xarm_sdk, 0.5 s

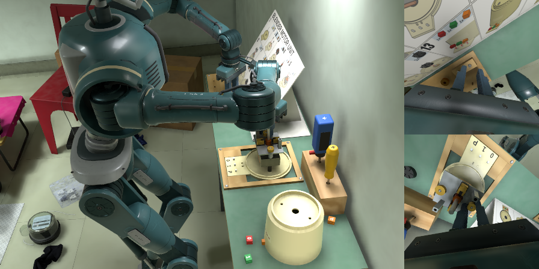R 435 -37 905, 1 0 -100, -69 72 0, 19. L 374 268 852, 0 1 -100, -72 -69 0, 25. Base. Camera 217 -1039 1734, 2 78 -63, 99 -8 -7
right.set_servo_cartesian([435.4, -37.1, 904.9, -179.8, 0.5, -136.4])
right.set_gripper_position(146)
left.set_servo_cartesian([373.6, 267.8, 852.3, -179.7, 0.2, -46.2])
left.set_gripper_position(190)
base.move(0.0, 0.0, 0.0)

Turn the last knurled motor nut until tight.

right.set_servo_cartesian([435.5, -37.7, 904.9, -180.5, 0.3, -197.1])
right.set_gripper_position(68)
left.set_servo_cartesian([373.6, 267.6, 852.0, -179.7, 0.2, -46.2])
base.move(0.0, -0.1, 0.0)
